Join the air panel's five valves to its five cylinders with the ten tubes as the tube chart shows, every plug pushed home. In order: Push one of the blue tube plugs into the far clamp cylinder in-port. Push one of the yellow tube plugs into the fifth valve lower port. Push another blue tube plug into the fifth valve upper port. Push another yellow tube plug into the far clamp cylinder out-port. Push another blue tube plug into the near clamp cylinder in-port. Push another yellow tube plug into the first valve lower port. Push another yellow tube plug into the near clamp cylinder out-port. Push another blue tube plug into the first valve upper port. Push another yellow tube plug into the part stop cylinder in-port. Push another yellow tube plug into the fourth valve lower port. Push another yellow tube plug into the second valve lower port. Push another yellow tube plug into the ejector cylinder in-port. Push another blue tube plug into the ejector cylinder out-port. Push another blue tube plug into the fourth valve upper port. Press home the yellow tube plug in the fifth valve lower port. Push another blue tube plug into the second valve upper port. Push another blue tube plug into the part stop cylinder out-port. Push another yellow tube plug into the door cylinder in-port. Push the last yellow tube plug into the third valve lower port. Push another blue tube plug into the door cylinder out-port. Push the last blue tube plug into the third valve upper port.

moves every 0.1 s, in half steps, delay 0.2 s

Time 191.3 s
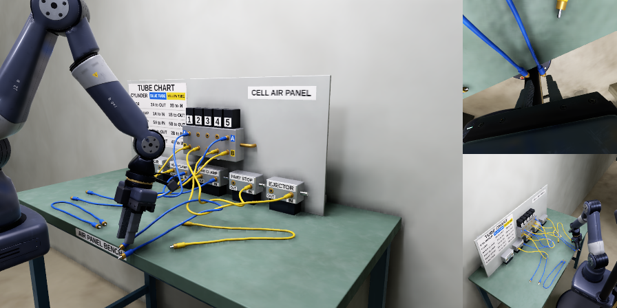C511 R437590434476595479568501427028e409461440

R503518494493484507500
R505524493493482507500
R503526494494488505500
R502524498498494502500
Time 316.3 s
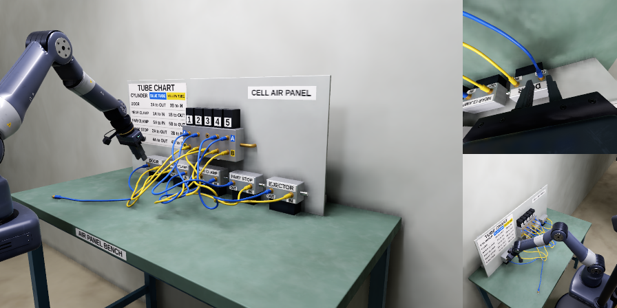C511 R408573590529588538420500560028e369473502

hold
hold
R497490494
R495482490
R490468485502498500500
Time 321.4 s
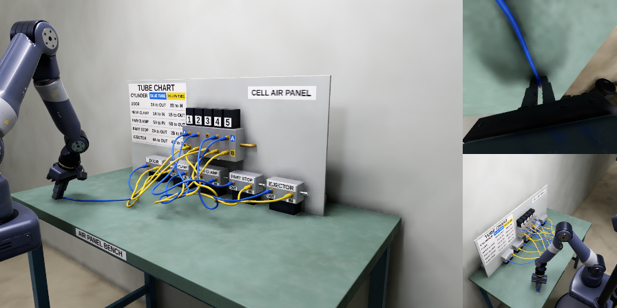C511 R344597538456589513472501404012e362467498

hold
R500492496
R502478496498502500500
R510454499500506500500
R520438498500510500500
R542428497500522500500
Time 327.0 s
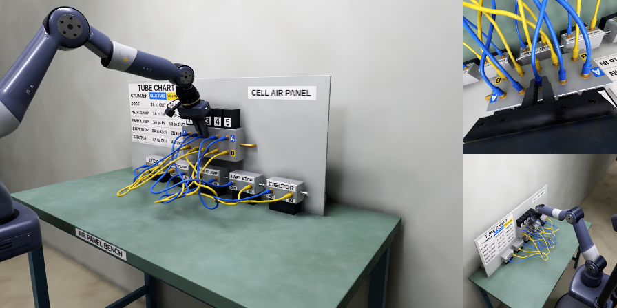C511 R477544543528588538420500560012e395465473

R493478489
R488464483
R486456481
R488460481
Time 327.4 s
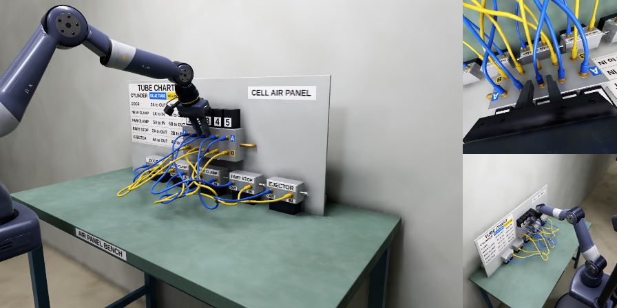C511 R476541542528588537420500560029e394464472

R491472487
R495486492
hold
hold
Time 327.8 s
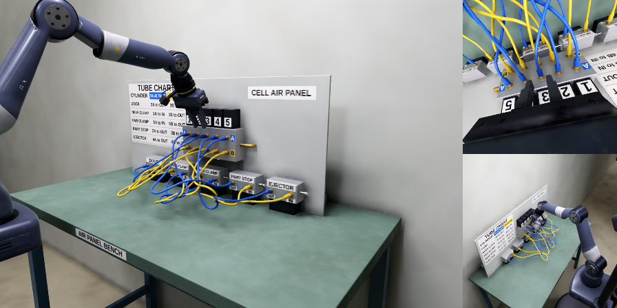C511 R474534538528588538420500560029e391460469

hold
R495488494
R489480487500500500507
R475472477
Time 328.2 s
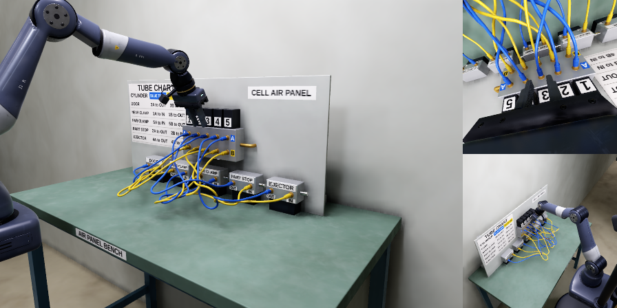C511 R474533538528588537420500560029e390460468

R460468466500500500523
R443470454
R430478447500500502540
R420486444498500502540
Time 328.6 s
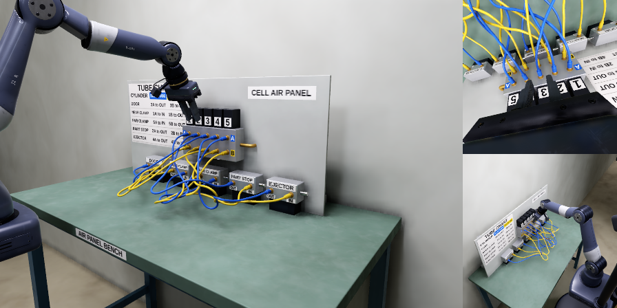C511 R467527533529588537420500560029e385456464

R416492445498502502540
R416496445498502502540
R418498445498500502540
R426498450498500500540
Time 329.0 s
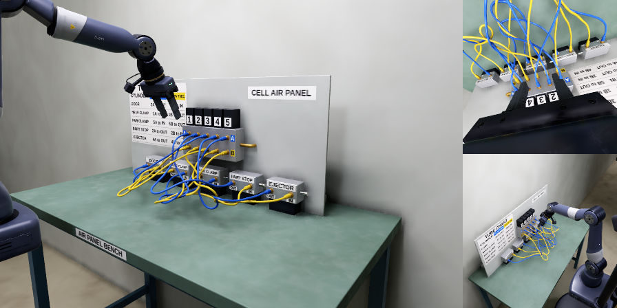C511 R450525521528589537421500561056e370448454

R437496457498500500540
R454498469
R472500481
R487500491
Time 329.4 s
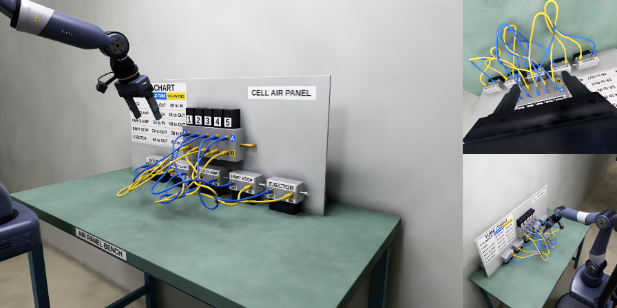C511 R435524511528589536421500561092e355444443

hold
hold
hold
hold
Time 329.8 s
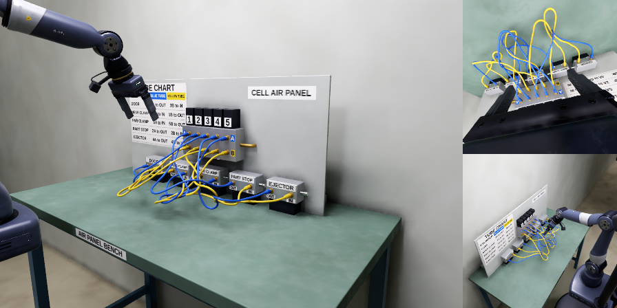C511 R432524509528589536421500561110e352444441

hold
hold
hold
hold
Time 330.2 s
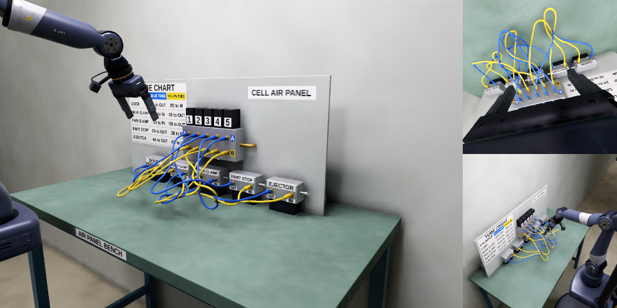C511 R432524509528589536421500561110e352444441

hold
hold
hold
hold
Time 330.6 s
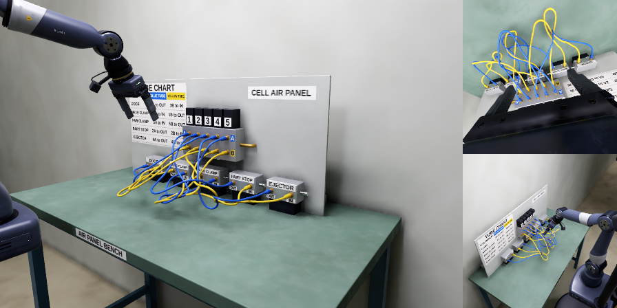C511 R432524509528589536421500561110e352444441

done
